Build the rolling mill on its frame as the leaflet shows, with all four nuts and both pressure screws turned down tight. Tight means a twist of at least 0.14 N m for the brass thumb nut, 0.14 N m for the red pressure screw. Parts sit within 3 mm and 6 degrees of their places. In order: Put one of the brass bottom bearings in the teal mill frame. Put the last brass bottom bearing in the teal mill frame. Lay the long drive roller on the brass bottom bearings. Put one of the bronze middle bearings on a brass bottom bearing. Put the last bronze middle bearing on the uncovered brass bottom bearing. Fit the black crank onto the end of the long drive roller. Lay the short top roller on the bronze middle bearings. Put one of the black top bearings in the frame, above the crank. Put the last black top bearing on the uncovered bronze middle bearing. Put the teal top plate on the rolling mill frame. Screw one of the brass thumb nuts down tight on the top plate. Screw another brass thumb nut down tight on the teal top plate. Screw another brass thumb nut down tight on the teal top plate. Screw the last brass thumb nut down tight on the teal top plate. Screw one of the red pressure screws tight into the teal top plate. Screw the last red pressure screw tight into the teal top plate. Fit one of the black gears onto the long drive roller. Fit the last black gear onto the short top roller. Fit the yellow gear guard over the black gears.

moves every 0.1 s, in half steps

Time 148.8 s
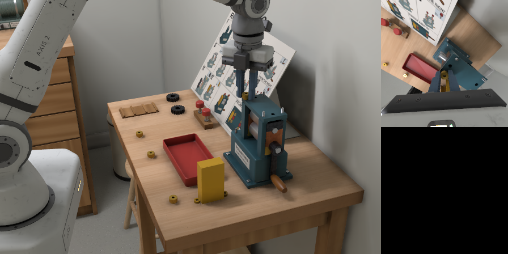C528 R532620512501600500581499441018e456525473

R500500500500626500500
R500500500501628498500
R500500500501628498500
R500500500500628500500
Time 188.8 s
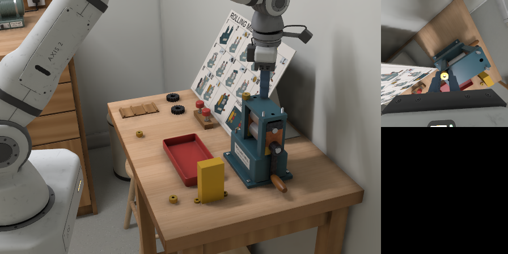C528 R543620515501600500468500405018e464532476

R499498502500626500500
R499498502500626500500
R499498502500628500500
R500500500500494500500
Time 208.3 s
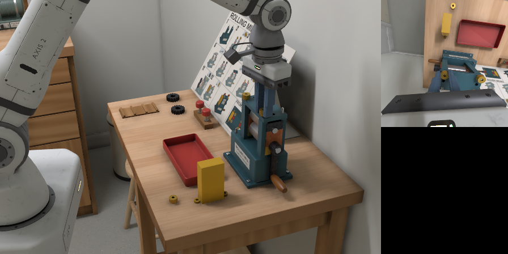C528 R539620489501600500448500585019e458524463

hold
R498498499500450500510
R498498499500400500508
R498498499500374500500
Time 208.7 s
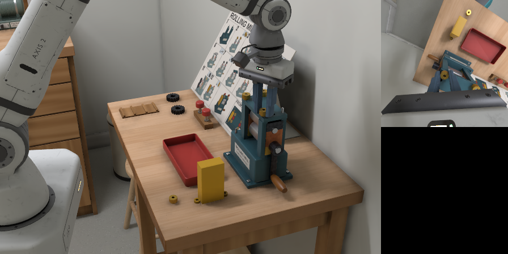C528 R539619489501600500417501555025e458524463

R498498499500372500500
R500500500500372500500
R500500500500372500500
R500500500500372500500
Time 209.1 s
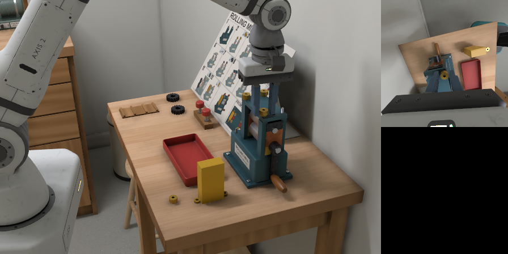C528 R539619489501600500405501470027e458524463

R500500500500372500500
R500500500500372500500
R500500500500372500500
R500500500498374499500
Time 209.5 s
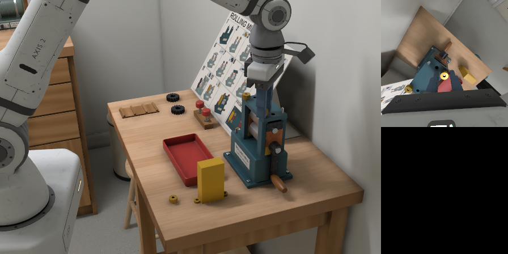C528 R539619489501600501464501407027e458524463

R500500500498374499500
R500500500500372500500
R500500500499372502500
R500500500499372502500
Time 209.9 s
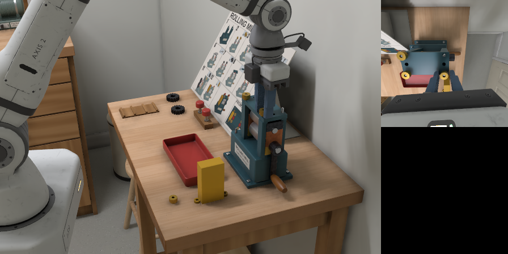C528 R539620489501600500550500413027e458524463

R499498502500372500500
R500498500500372500500
R498498499500372500500
R500500500500372500500
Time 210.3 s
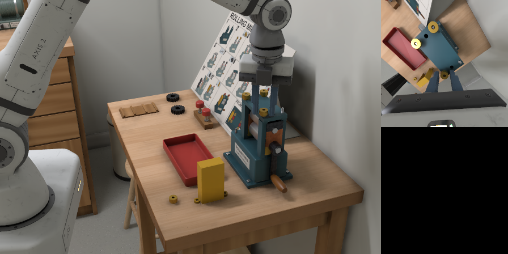C528 R539619489500600500599500485027e458524463

R500500500500372500500
R500500500500372500500
R500500500500372500500
R500500500500372500500
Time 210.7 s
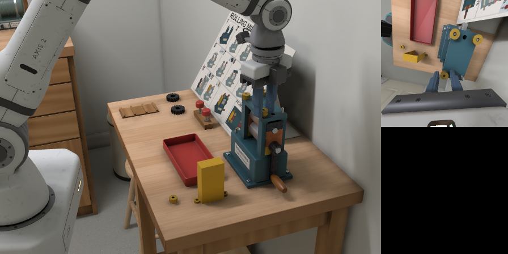C528 R539620489500600500574500568027e458524464

R498498499500374500474
R498498499500374500500
R500498500501388498500
R500500500500470500500
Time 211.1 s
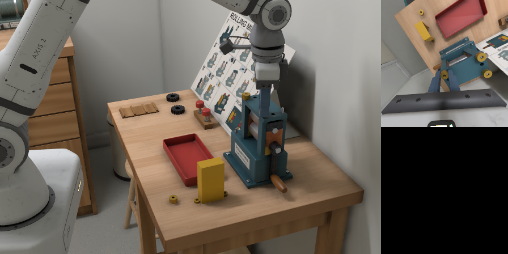C528 R539619489501600500503500600018e458524463

R498500499500562500500
R498500499500616500500
R498500499500628500500
R500500500500628500500
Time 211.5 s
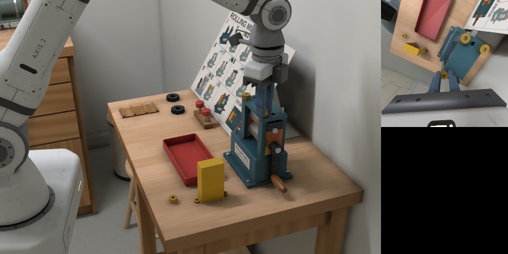C528 R539619489501600500564499577018e458524463

R500500500500628500500
R500500500500628500500
R500500500500628500500
R500500500500628500500
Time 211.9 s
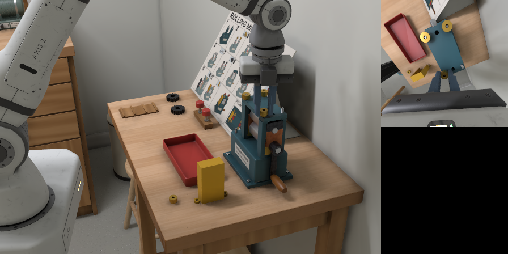C528 R539619489501600500600499499018e458524463

R500500500500628500500
R500500500500628500500
R500500500500628500500
R500500500500628500500
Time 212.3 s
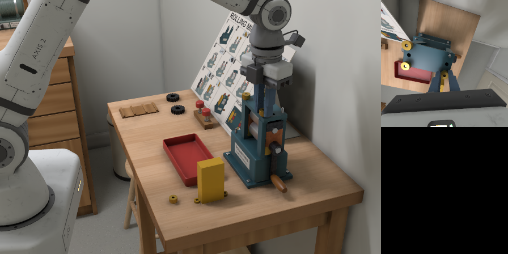C528 R539619489501600500552500415018e458524463

R501500498500628500500
R501500498500628500500
R501500498500628500500
R501500498498628499500
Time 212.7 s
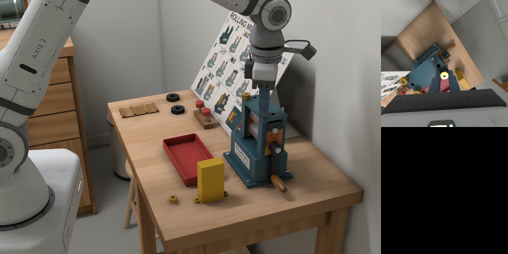C528 R539619489501600500466500406018e458524463

R501500498498628499500
R501500498500628500500
R500500497500628500500
R500500497500628500500
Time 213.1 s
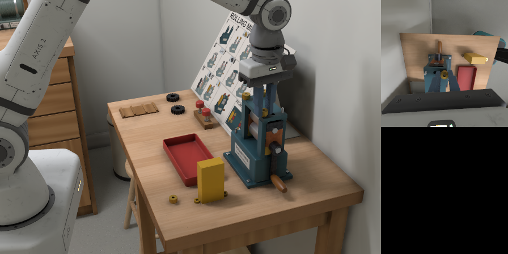C528 R539620489501600500405501467018e458524463

R500500497500628500500
R500500497500628500500
R500500497500628500500
R498500499500628500500
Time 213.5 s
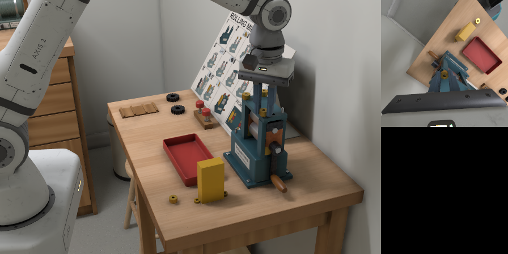C528 R539620489501600500416500553018e458524463

R498500499500610500510
R498500499500528500509
R498500499500438500500
R498500499500384500500
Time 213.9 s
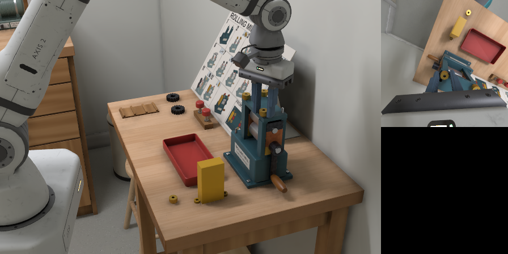C528 R539620489501600500417500556027e458524463

R500500500500372500500
R500500500498372499500
R500500500500372500500
R500498500500372500500
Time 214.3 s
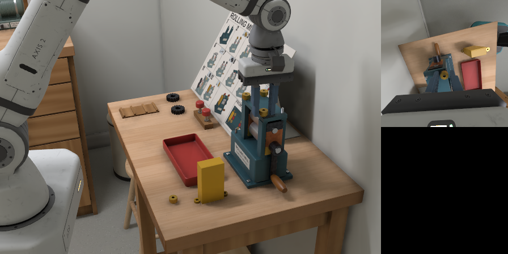C528 R539620489501600500405501470027e458524463

R500500500500372500500
R500500500500372500500
R500500500500372500500
R500500500500372500500
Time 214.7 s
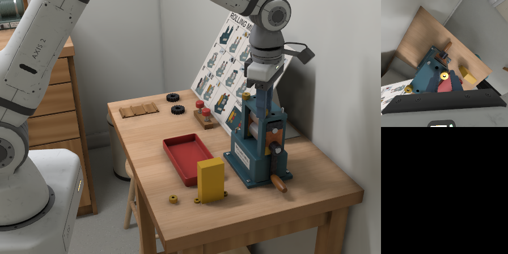C528 R539620489501600500464501407027e458524463

R500500500500372500500
R498498499500372500500
R500498500498372499500
R500500500498372499500
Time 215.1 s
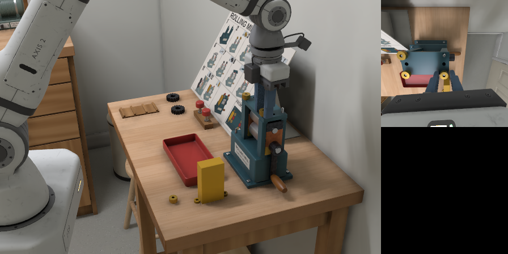C528 R539620489501600500550500414027e458524463

R499500502500372500500
R500500500499374502500
R500500500500374500500
R500500500500372500500
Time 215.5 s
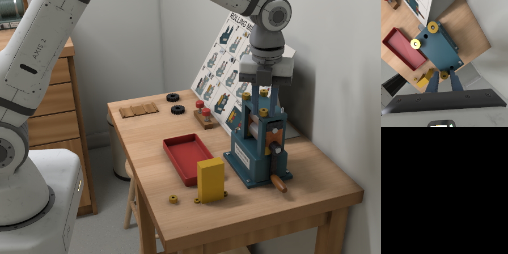C528 R539620489501600501599499485027e458524463

R500498500500372500500
R500498500498372499500
R500500500500372500500
R498500499500372500500
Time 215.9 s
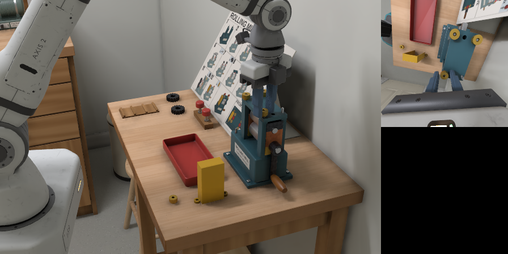C528 R539620489500600500574500568027e458524464

R498500499500372500473
R500500500500372500500
R500500500500380500500
R500500500500422500500
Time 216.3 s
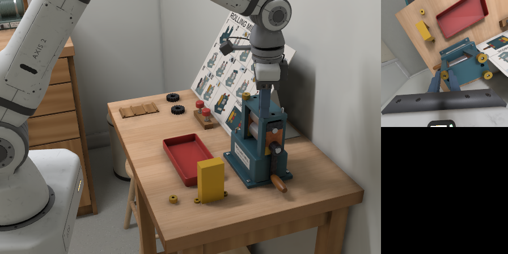C528 R539620489501600500498500600019e458524464

hold
hold
R498498499500500500500
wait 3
R500500500500550500500
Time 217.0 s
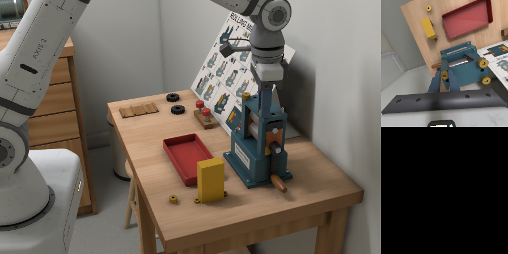C528 R539620489501600500492500600019e458524464

R500500500500600500500
R500500500500626500500
R500500500501626498500
R500500500501628498500
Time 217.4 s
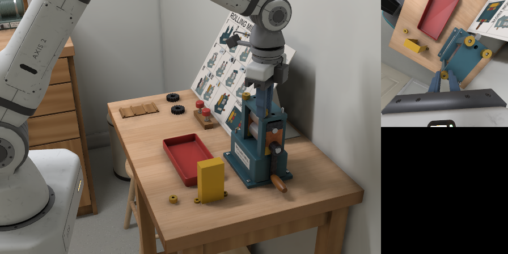C528 R539620489501600500564500577019e458524464

R500500500500628500500
R500500500500628500500
R500500500500628500500
R500500500500628500500
